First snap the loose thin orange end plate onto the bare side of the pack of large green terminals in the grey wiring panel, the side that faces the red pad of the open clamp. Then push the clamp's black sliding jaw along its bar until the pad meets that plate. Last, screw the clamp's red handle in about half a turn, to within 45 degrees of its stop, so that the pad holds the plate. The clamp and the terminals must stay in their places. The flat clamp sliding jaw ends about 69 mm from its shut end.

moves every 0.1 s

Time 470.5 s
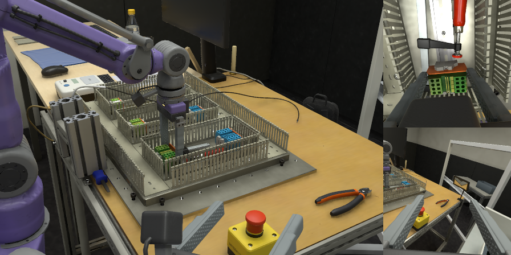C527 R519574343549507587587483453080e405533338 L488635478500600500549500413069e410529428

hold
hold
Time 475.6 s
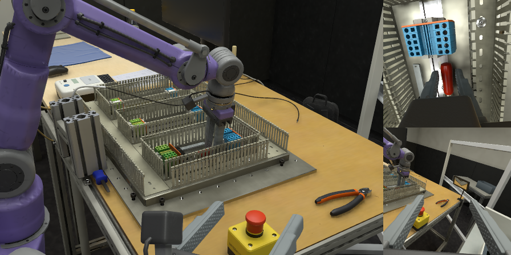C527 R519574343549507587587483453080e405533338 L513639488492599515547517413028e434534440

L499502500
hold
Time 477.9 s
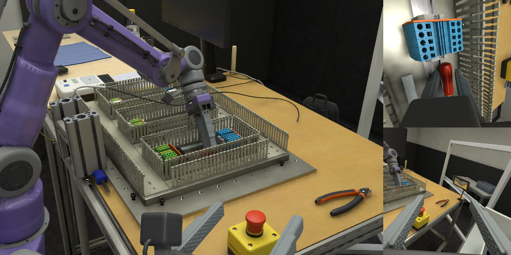C527 R519574343549507587587483453080e405533338 L513639488527583451539444427026e437538454

L500501501502500501500
L500500500512500506500
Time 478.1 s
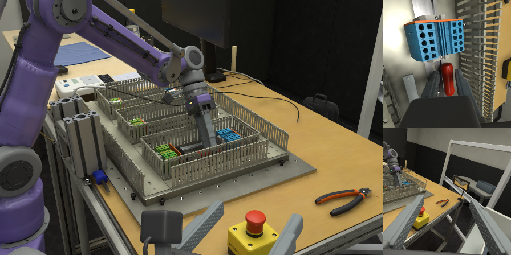C527 R519574343549507587587483453080e405533338 L513640488526585453540447426026e437538454

L500501500522500512500
L499501499530500517500
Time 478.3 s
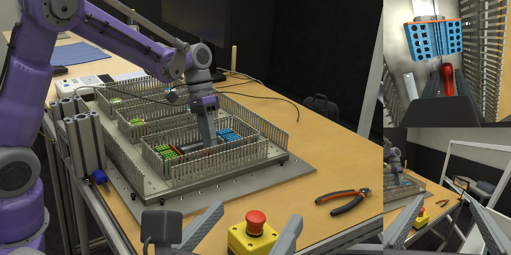C527 R519574343549507587587483453080e405533338 L513640488516594470545466417026e435536449

L499500500534500518500
L500499501532500516500
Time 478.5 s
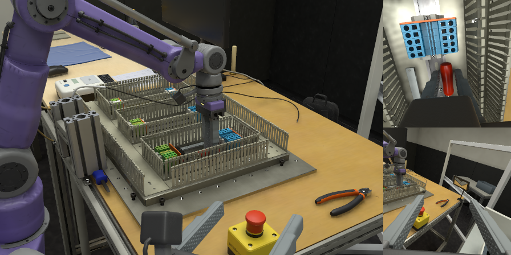C527 R519574343549507587587483453080e405533338 L513640488502600495548494412026e433534443

L501499502527500514500
L500499501516500508500
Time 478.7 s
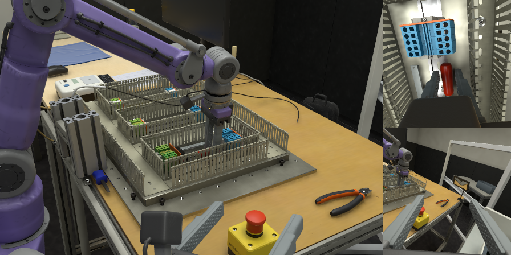C527 R519574343549507587587483453080e405533338 L513640488493599513547514413026e434534440

L500500501506500503489
L499500501
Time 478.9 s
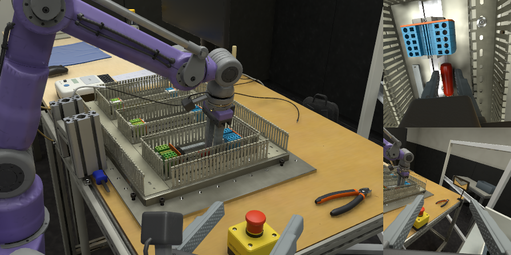C527 R519574343549507587587483453080e405533338 L513639488492599515547517413025e434534440

hold
hold
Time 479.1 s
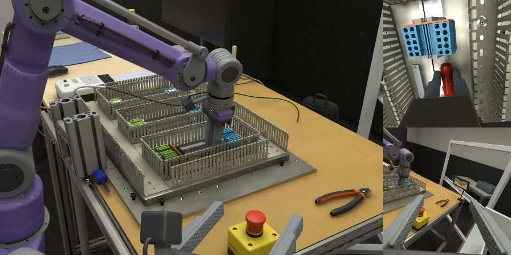C527 R519574343549507587587483453080e405533338 L513639488492599515547517413020e434534440

L500500499498500499500
L500500499492500496494
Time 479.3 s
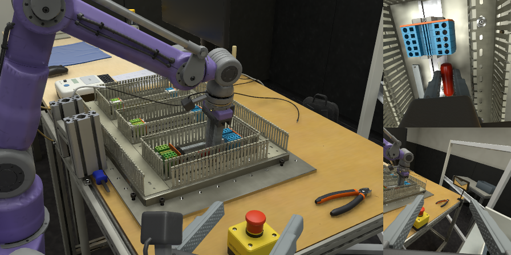C527 R519574343549507587587483453080e405533338 L513639488493599513547514413020e434534440

L500501500484500492500
L500501500477500488500
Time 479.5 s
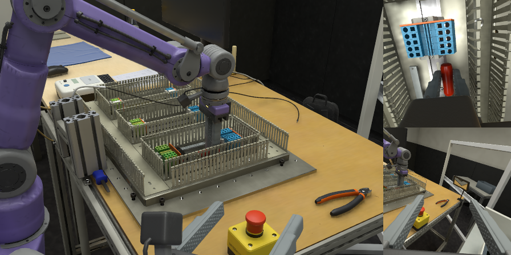C527 R519574343548507587587483453080e405533338 L513639488498600503548503412020e433534441

L500501500474500486500
L500501500473500486500
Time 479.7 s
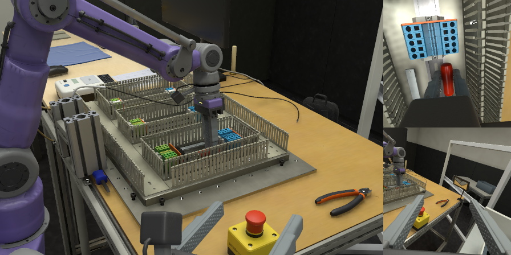C527 R519574343549507587587483453080e405533338 L513639488512597479547476415020e433534444

L500500499475501487500
L500501499479501489500
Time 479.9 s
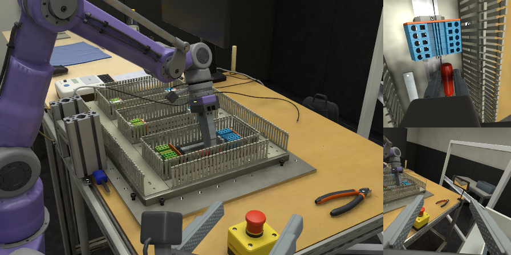C527 R519574343548507587587483453080e405533338 L513639488521590462543456421020e435536448

L500501500483501491500
L500501500490500495500
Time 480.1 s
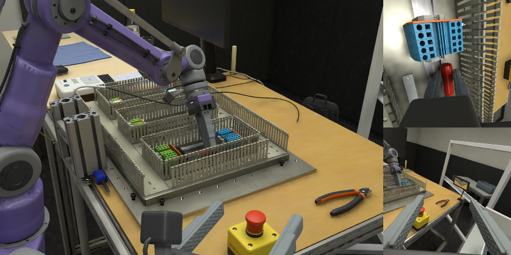C527 R519574343548507587587483453080e405533338 L513639488526584452540445427020e437537453

L500501500497500498515
L500501500500500500506
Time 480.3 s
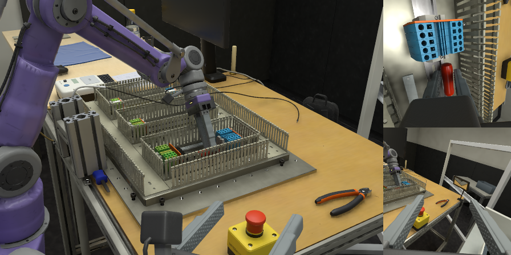C527 R519574343549507587587483453080e405533338 L513639488527583451540444427022e437538454

hold
L499502502
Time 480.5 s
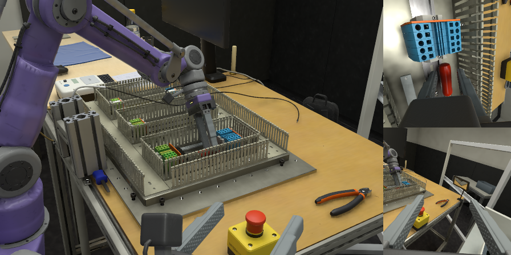C527 R519574343549507587587483453080e405533338 L514639487527583451539444427034e437538454

hold
hold
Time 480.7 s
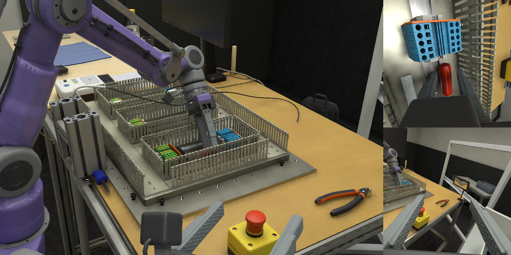C527 R519574343549507587587483453080e405533338 L513639488527583451540444427027e437538454

hold
hold
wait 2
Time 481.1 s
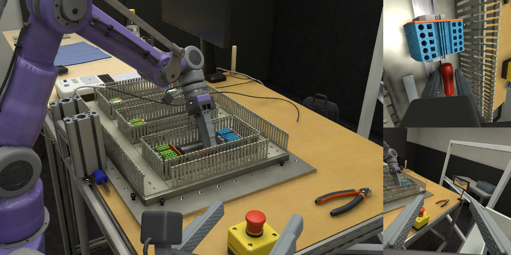C527 R519574343549507587587483453080e405533338 L513639488527583451540444427026e437538454

hold
L500501500511500506500
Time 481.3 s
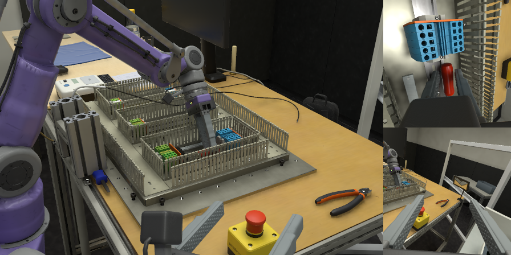C527 R519574343549507587587483453080e405533338 L513639488527583451540444427026e437538454

L500501500523500512500
L499500499530500516500
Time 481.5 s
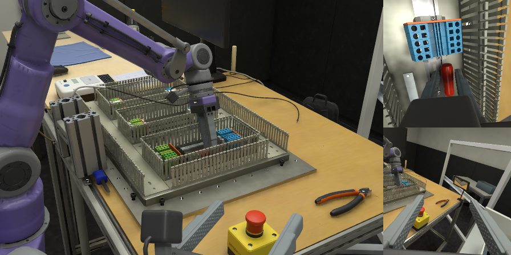C527 R519574343549507587587483453080e405533338 L513640488516594471545467417026e435536448

L499500500533500518500
L500500502532500517500
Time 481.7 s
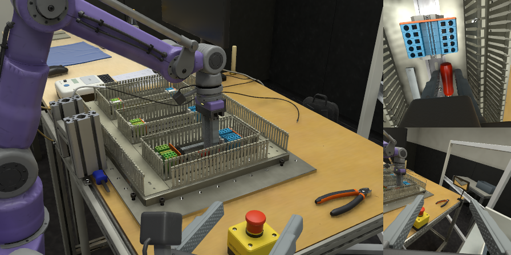C527 R519574343549507587587483453080e405533338 L513640488502600495548494412026e433534443

L501499502527500514500
L500499501516500508500
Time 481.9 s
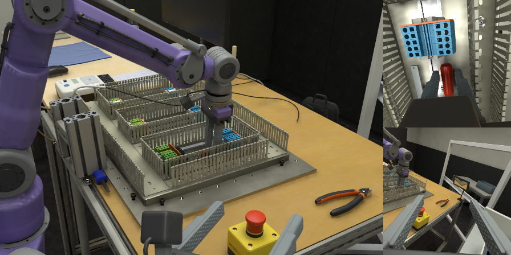C527 R519574343549507587587483453080e405533338 L513640488495599509548511413026e434534440

L500499500506500503489
L499500501
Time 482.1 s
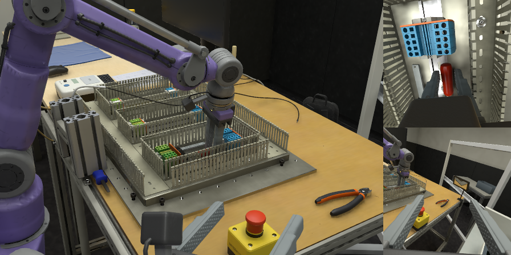C527 R519574343549507587587483453080e405533338 L513639488492599515547517413021e434534440

hold
hold
